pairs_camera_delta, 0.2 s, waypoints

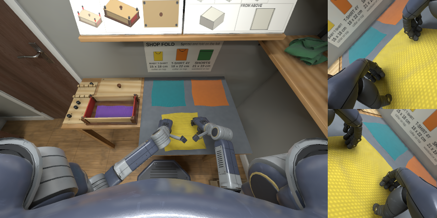R 200 124 748, 0 50 87, -34 -82 47, 46, tips 15 16 124, 20 77 125, 4 77 125, -12 77 122, -28 79 109. L 27 133 743, 1 48 88, -21 86 -47, 45, tips 15 -17 124, 21 -77 125, 4 -77 126, -12 -77 121, -28 -80 109. Base. Head 0 60. Camera 725, 0 -50 -87

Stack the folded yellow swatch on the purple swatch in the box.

R: position x=+0 y=+1 z=+2 rotation rx=-0.2 ry=+0.0 rz=+0.0 grip=-2 thumb thumb_x=+0 thumb_y=+3 thumb_z=+0 index index_x=+1 index_y=-2 index_z=+0 middle middle_x=+0 middle_y=-2 middle_z=+0 ring ring_x=+0 ring_y=-2 ring_z=+0 little little_x=+0 little_y=-2 little_z=+0 | L: position x=-1 y=+1 z=+2 rotation rx=-0.1 ry=-0.1 rz=+0.0 grip=-1 thumb thumb_x=+0 thumb_y=-1 thumb_z=+0 index index_x=+0 index_y=+2 index_z=+0 middle middle_x=+0 middle_y=+2 middle_z=-1 ring ring_x=+0 ring_y=+2 ring_z=+0 little little_x=+0 little_y=+2 little_z=+0 | base forward=+0 left=+0 turn_left=+0.0
